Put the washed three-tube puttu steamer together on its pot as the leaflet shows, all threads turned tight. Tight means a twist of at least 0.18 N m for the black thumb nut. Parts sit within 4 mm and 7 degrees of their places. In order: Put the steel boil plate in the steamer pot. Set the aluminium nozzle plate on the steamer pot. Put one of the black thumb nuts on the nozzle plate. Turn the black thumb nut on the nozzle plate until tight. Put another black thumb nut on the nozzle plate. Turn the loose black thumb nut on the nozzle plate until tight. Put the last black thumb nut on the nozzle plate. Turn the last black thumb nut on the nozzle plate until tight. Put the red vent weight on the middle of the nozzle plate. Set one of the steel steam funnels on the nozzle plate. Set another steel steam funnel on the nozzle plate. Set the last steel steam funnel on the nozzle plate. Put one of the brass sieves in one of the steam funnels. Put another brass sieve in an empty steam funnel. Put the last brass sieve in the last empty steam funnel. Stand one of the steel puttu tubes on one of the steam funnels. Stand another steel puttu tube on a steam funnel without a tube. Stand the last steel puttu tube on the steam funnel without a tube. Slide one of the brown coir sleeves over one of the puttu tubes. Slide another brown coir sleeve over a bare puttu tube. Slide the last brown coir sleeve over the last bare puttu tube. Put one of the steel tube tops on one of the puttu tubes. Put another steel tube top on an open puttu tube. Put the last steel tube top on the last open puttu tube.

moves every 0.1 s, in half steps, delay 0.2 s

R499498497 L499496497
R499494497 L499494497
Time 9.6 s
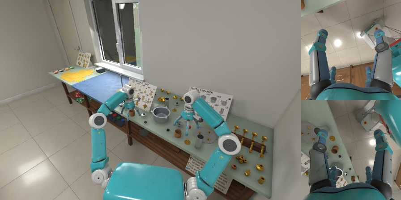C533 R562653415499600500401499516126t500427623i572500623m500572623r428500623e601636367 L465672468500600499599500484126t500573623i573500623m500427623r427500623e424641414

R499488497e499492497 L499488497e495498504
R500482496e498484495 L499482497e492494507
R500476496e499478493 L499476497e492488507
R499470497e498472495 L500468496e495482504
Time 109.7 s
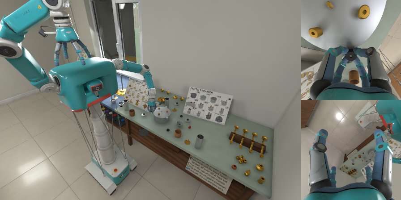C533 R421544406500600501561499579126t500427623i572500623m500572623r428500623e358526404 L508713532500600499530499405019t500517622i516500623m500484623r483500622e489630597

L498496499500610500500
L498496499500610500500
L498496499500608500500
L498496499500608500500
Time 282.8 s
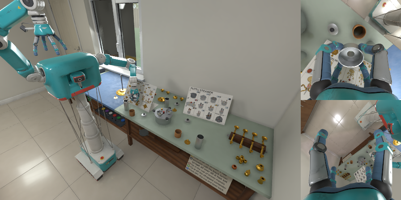C533 R376544442500600501561499579126t500427623i572500623m500572623r428500623e310526442 L467692552500600500424500435052t500532622i533500623m500467622r467500622e450623624

B547500499
B539500499
B529500499
B519500500
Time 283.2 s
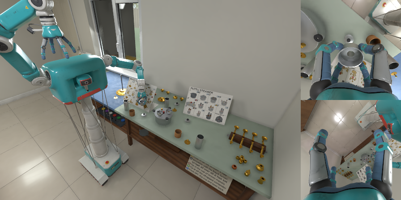C533 R394544428500600501561499579126t500427623i572500623m500572623r428500623e329526428 L485692538500600500424500435052t500532622i533500623m500467622r467500622e469623610

hold
hold
hold
hold
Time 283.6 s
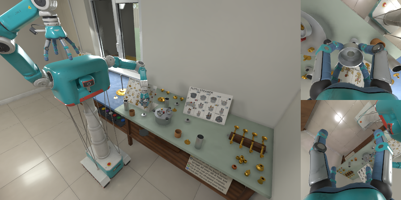C533 R399544424500600501561499579126t500427623i572500623m500572623r428500623e336526423 L490692534500600500424500435052t500532622i533500623m500467622r467500622e476623604

hold
hold
hold
hold
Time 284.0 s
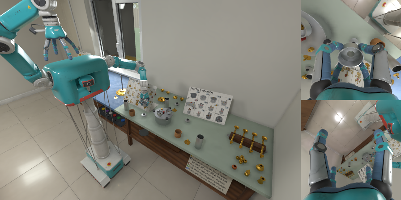C533 R399544424500600501561499579126t500427623i572500623m500572623r428500623e336526423 L490692534500600500424500435052t500532622i533500623m500467622r467500622e476623604

hold
hold
L512496504
L528496508500498500500
